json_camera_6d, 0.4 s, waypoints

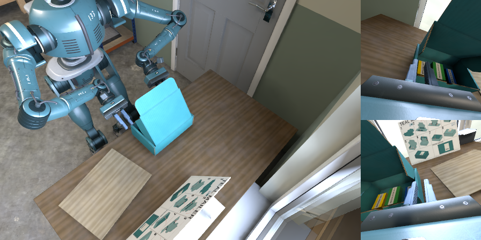R -221 19 1039, 64 76 -11, -74 57 -37, 18. L -52 -124 1145, 61 79 -7, -69 50 -52, 18. Base. Camera 986, 5 -56 -82
{"right": {"position": [-0.221, 0.019, 1.039], "rotation": [0.220, -0.313, -0.924, -0.736, 0.569, -0.368], "gripper": 0.018}, "left": {"position": [-0.052, -0.124, 1.145], "rotation": [0.378, -0.364, -0.851, -0.695, 0.496, -0.521], "gripper": 0.018}, "base": [0.000, 0.000, 0.000]}

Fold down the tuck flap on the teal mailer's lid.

{"right": {"position": [-0.226, 0.037, 1.024], "rotation": [0.358, -0.337, -0.871, -0.599, 0.632, -0.491], "gripper": 0.016}, "left": {"position": [-0.049, -0.132, 1.137], "rotation": [0.610, -0.283, -0.740, -0.644, 0.368, -0.671], "gripper": 0.021}, "base": [0.000, 0.000, 0.000]}
